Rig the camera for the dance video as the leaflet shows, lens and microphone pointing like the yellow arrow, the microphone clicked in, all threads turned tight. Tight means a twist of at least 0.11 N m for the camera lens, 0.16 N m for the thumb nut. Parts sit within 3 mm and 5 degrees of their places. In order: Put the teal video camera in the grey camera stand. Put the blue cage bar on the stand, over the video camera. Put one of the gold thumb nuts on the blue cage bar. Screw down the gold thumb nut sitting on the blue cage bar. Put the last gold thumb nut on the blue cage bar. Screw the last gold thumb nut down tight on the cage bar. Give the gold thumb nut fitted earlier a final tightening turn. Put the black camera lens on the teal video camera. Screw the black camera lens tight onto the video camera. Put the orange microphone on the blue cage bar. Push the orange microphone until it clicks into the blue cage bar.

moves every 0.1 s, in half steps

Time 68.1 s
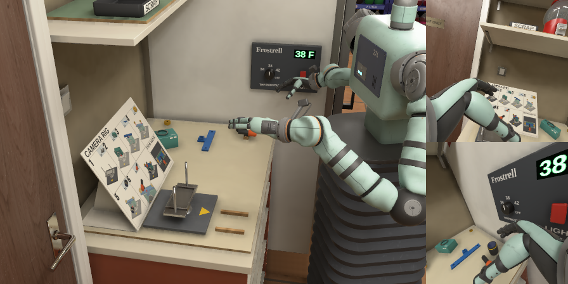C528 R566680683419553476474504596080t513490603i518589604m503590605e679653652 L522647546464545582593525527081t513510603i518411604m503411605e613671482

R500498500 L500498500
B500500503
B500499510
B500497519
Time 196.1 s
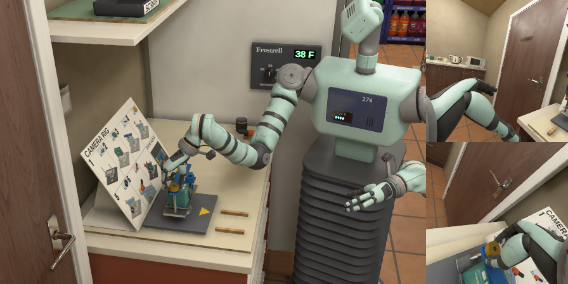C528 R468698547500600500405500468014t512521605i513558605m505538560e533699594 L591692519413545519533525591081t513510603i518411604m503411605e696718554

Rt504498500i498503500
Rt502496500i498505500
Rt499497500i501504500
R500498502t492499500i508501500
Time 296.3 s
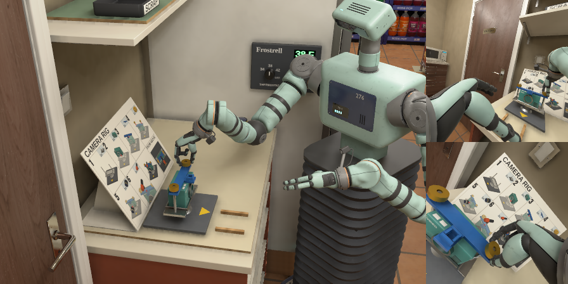C528 R475698582500600501402500520009t502524605i522555606m506537560e534695628 L558692543427545552566525571081t513510603i518411604m503411605e668718534

Rt512506499i493495498
Rt512507498i494494498
Rt511508498i495493498
Rt507501500i496501500
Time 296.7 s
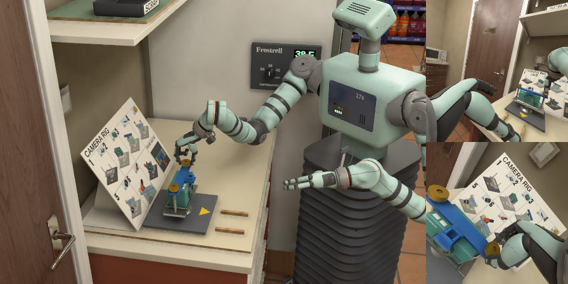C528 R475698582500600501402500520014t512521605i514558605m506537560e534695628 L558692543427545552566525571081t513510603i518411604m503411605e668718534

Rt504499500i497503500
Rt502496500i498505500
Rt499497499i501504499
Rt492498500i507501500
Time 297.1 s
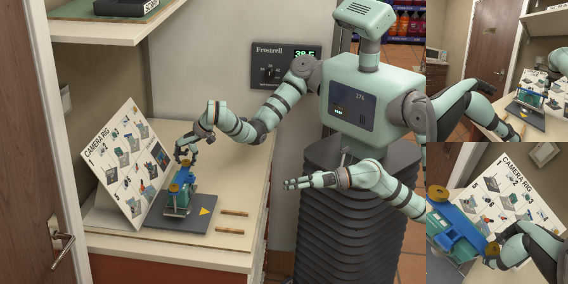C528 R475698582500600501402500520019t514518605i513563605m506537560e534695628 L558692543427545552566525571081t513510603i518411604m503411605e668718534

Rt486503500i514497500
Rt483507500i515493500
Rt489509499i511492499
Rt497509499i503492499
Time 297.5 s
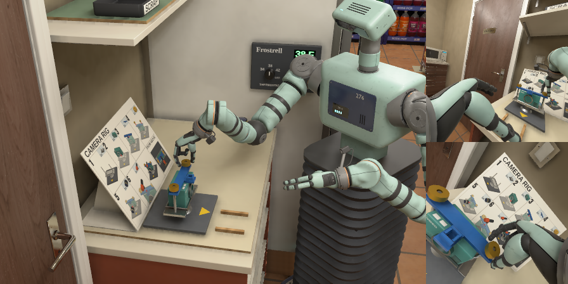C528 R475698582500600501402500520010t497524605i529556605m506537560e534695628 L558692543427545552566525571081t513510603i518411604m503411605e668718534

Rt504510500i497491499
Rt507510500i494491499
Rt507506500i495494499
Rt508505500
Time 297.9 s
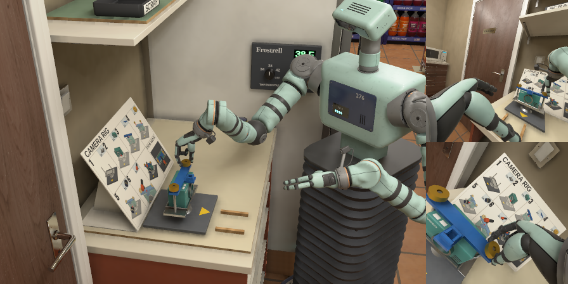C528 R476697582500600501402500520005t499528605i526553605m506537560e534695628 L558692543427544552566525571081t513510603i518411604m503411605e668718534

Rt509504499i495495498
Rt510504499i494496498
Rt511504499i493496498
Rt512505498i493496498
